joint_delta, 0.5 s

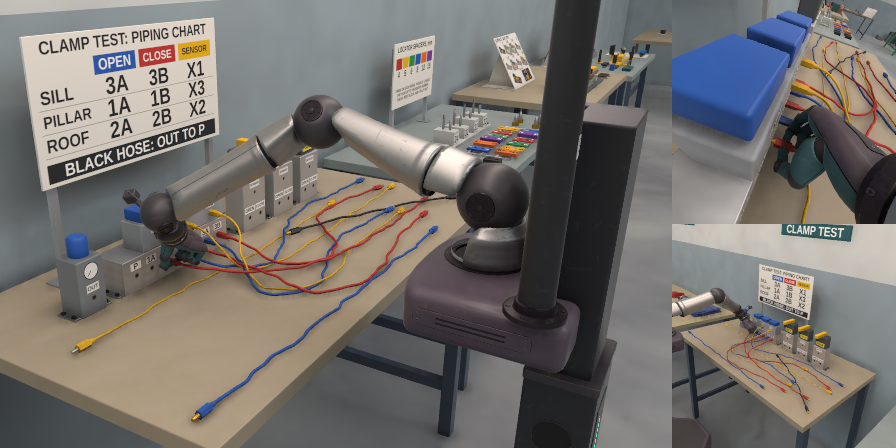R joints 4 77 38 56 90 -73 -29, 746 23 26, 38 -3 -92, -3 -100 2, 2, tips 18 34 106, 18 57 107, 6 45 62, -10 43 56, -22 42 50. Torso joints 742. Base. Camera -227 1044 671, 45 -81 -37, -87 -49 2

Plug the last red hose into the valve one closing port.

R452529465442468466499498t503522486i505479485m500500501r500500500l500500500 B500500500
